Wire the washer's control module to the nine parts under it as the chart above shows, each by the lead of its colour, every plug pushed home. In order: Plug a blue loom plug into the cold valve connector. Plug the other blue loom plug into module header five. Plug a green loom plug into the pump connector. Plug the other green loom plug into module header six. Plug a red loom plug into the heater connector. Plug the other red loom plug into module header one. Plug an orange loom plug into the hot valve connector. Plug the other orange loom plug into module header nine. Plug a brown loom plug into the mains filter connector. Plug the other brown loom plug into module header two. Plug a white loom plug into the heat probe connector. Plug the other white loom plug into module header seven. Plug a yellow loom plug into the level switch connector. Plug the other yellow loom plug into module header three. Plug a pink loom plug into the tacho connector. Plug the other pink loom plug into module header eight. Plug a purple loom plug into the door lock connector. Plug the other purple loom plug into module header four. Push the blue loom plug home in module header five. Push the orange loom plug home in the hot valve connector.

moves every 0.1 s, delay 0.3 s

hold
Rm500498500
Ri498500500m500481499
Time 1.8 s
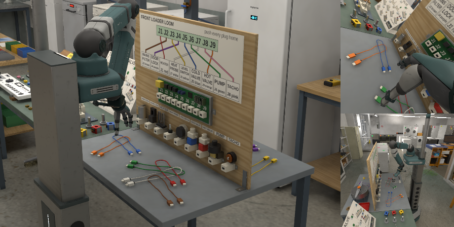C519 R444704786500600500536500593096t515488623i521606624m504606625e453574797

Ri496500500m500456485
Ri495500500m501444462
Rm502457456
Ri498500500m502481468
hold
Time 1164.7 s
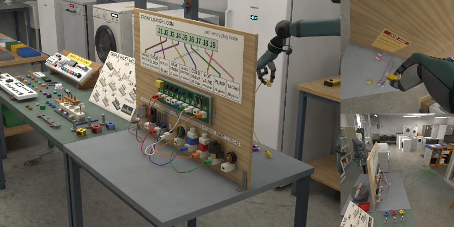C519 R603649786527595517404525510005t515533624i516560626m507545563e696591736

R504475505494523518500
R505475505493522519500
R505475505492521519500
R505475505492520519500
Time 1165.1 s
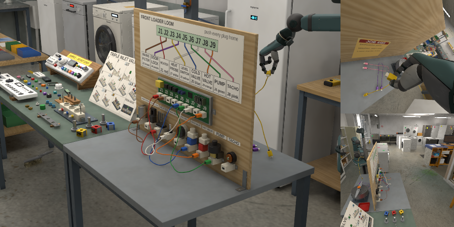C519 R604638788506600503410504544005t515533624i516560626m507545563e705588732

R505476505491520520500
R505476505490519521500
R506477506490518521500
R506477507490517522500
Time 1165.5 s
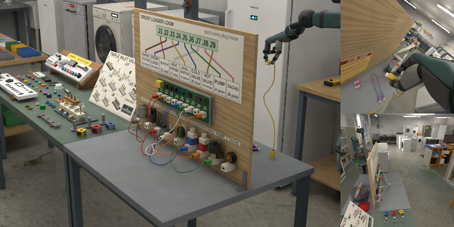C519 R605627790477597495431487571005t515533624i516560626m507545563e714587727

R506478507489516522500
R506478507489515523500
R506479508489514524500
R506479509488513524500
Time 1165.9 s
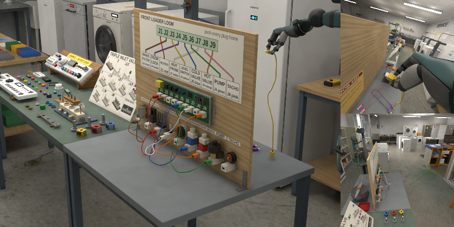C519 R606617792449586492455481587005t515533624i516560626m507545563e722587721

R505480509488512524500
R505480508488510524500
R505480508488509524500
R504483507489507521500
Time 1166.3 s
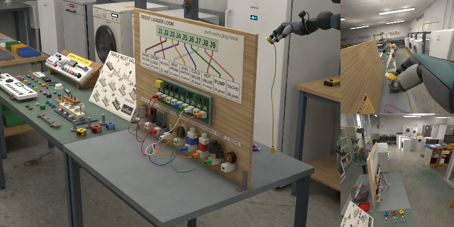C519 R607606795418557495485487598005t515533624i516560626m507545563e727587717

R503489506492504516500
R502494504496502509500
hold
R500499500500500500500
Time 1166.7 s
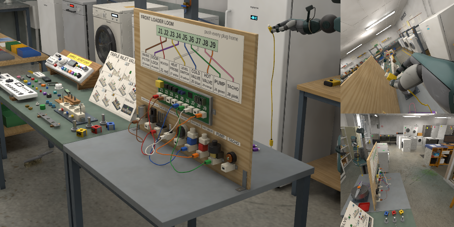C519 R608596798403525500500502600005t515533624i516560625m507545563e729588715

R500500500
hold
hold
hold
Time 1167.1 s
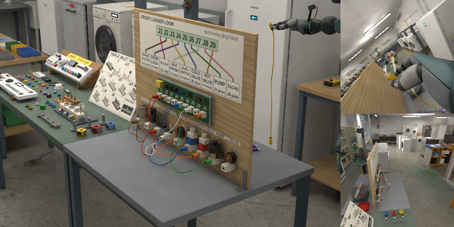C519 R609594799402517501502505600005t515533624i516560626m507545563e730588715

hold
hold
hold
hold
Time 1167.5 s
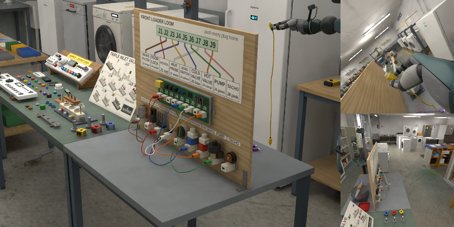C519 R609594799402518501502505600005t515533624i516560626m507545563e730588715

Rt503515495
hold
B498500499
B495500496
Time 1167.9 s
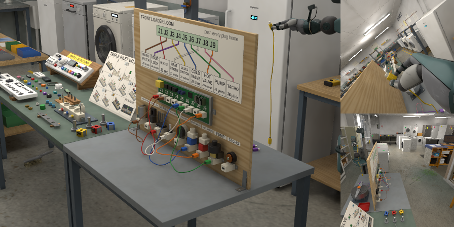C519 R609594799402518501502505600005t515533624i516560626m507545563e730588715

B491500493
B486500489
B482500486
B478500483
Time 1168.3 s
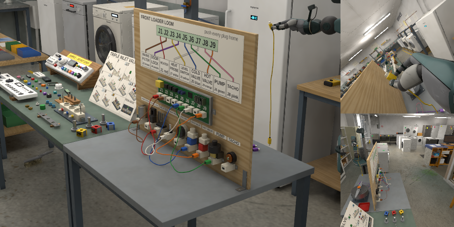C519 R609594799402518502502505600005t516532624i516560625m507545563e729588714

B474500481
B471501478
B467501475
R501500500 B463501473
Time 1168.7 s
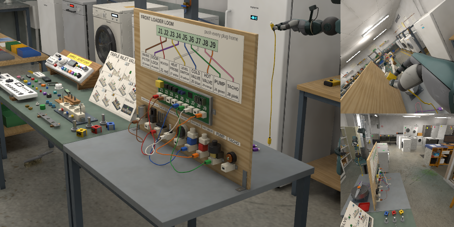C519 R610594796402518505506505600005t516532624i516560625m507545563e727588706

B459501471
R500499499 B456501468
B453502466
B449502462
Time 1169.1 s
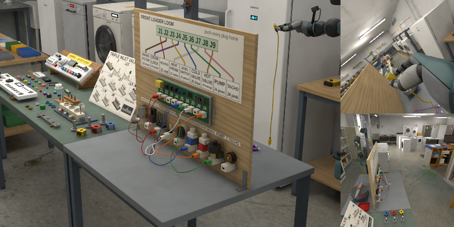C519 R612594790402518513514505599005t516532624i516560625m507545563e722588692

B447502462
B444502460
B441502457
B438503455
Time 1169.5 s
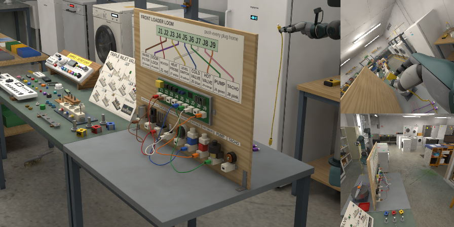C519 R615594781404518523524505597005t516532624i516560625m507545563e714588672

B436503453
B435503453
B433503452
B430503450
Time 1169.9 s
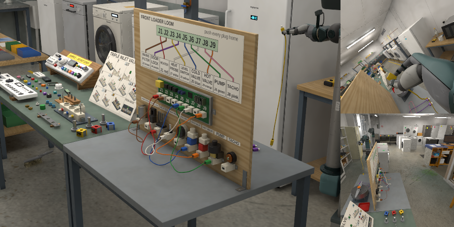C519 R616594771407518533535505594005t516532624i516560625m507545563e700588648

B428504449
R500500500 B427504447
B427504447
Rt501515495 B426504447
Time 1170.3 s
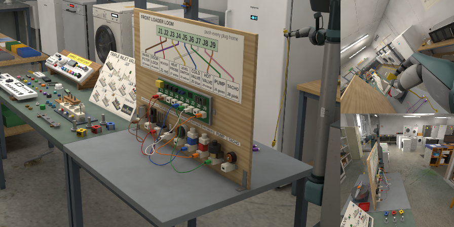C519 R615594756414518548550505587005t516532624i516560625m507545563e681588624

B425504446
R500500500500500500500 B424504446
B425504446
B425504446
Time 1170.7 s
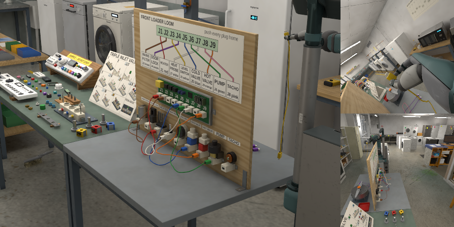C519 R613594743422518560562505578005t516532624i516560625m507545563e655588600

B425504446
B425504446
B426504447
B427504448
